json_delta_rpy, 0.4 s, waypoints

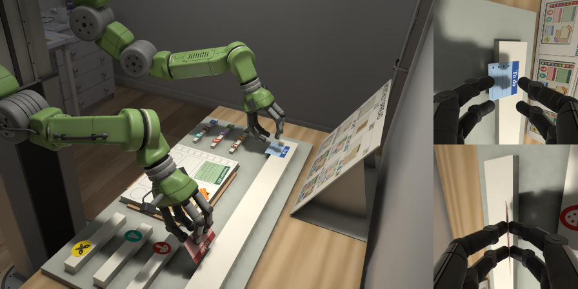R 619 -172 89, 55 0 -84, -84 -1 -55, 0, tips 19 -3 145, 18 9 145, -18 10 145, -18 -2 144. L 617 304 87, 51 0 -86, 86 0 51, 29, tips 19 23 146, 18 -23 147, -18 -22 146, -18 23 147. Base. Camera 868 -663 657, -35 77 -53, 90 43 5

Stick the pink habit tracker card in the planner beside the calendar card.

{"right": {"position": {"x": -86.3, "y": 140.7, "z": 0.4}, "rotation": {"roll": 0.2, "pitch": 5.8, "yaw": 0.3}, "thumb": {"thumb_x": 0.0, "thumb_y": 4.8, "thumb_z": -2.0}, "index": {"index_x": 0.0, "index_y": -8.1, "index_z": -3.9}, "middle": {"middle_x": 0.0, "middle_y": -9.6, "middle_z": -3.9}, "ring": {"ring_x": 0.0, "ring_y": 8.9, "ring_z": -4.5}}, "left": {"position": {"x": 0.1, "y": 0.1, "z": -0.1}, "grip": 0.24, "thumb": {"thumb_x": 0.0, "thumb_y": 0.1, "thumb_z": 0.0}, "index": {"index_x": 0.0, "index_y": -0.4, "index_z": 0.1}, "middle": {"middle_x": 0.0, "middle_y": -0.4, "middle_z": 0.1}, "ring": {"ring_x": 0.0, "ring_y": 0.4, "ring_z": 0.1}}}
